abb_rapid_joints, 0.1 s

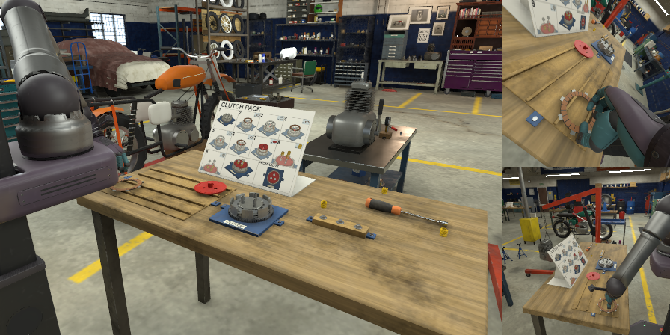R joints -73 60 -19 91 -12 59 143, 353 305 50, 1 -1 -100, 25 -97 1, 13, tips 17 27 106, 17 67 108, 7 43 74, -10 41 66, -21 40 59. Torso joints 798. Base. Camera -245 -780 489, 73 59 -34, 63 -78 0
MoveAbsJ [-72.5,59.7,-18.7,90.8,-12.0,58.6,143.2], vmax, fine, tool0;
g_MoveTo 12.7;
Set_thumb [17.2,27.4,106.4];
Set_index [17.4,66.7,107.7];
Set_middle [6.5,43.3,74.0];
Set_ring [-9.9,40.7,66.0];
Set_little [-21.1,39.6,59.4];
Set_torso [798.1];
Set_base [0.0,0.0,0.0];

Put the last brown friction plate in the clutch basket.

MoveAbsJ [-73.5,60.9,-17.8,88.3,-11.9,59.8,142.9], vmax, fine, tool0;
Set_thumb [17.1,26.5,106.3];
Set_index [17.3,66.6,107.4];
Set_middle [6.3,43.5,74.8];
Set_ring [-10.0,40.8,65.6];
Set_little [-21.6,39.6,58.9];
Set_base [0.1,0.0,0.0];
